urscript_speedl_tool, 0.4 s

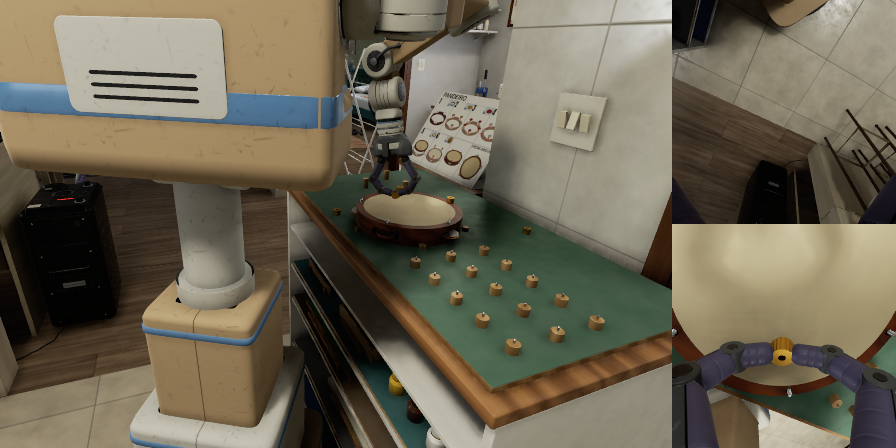R 153 321 915, 16 98 -11, 85 -19 -49, 11, tips 0 -15 129, 0 12 130. L -468 286 904, 0 100 0, -62 0 -79, 126, tips 0 101 126, 0 -101 129. Base. Camera 1290, 1 40 92, 100 -3 0

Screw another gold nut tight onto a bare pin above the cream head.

speedl(in_tool([0.013, -0.140, -0.026, 0.02, -0.07, -1.94]), a=5) # right
rq_move(255) # right
set_thumb([0.000, 0.000, 0.000]) # right
set_index([0.000, 0.000, 0.000]) # right
speedl(in_tool([0.000, 0.000, 0.000, 0.00, 0.00, 0.00]), a=5) # left
rq_move(0) # left
set_thumb([0.000, 0.000, 0.000]) # left
set_index([0.000, 0.000, 0.000]) # left
set_base([0.000, 0.000, 0.000])
